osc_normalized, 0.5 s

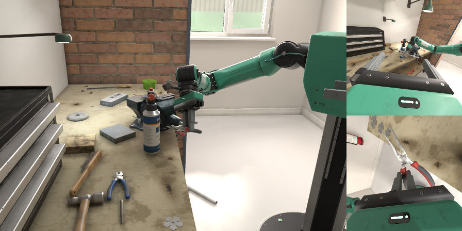R 564 -396 144, 47 43 -77, -3 -87 -50, 14. L 568 33 373, 4 -100 -7, -100 -3 -3, 110. Camera 1328 167 557, -72 -60 -36, -65 76 2

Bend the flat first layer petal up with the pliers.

[-0.262, -0.103, 0.142, 0.419, -0.101, -0.362, 1.00, 0.000, 0.000, 0.000, 0.000, 0.000, 0.000, -1.00]
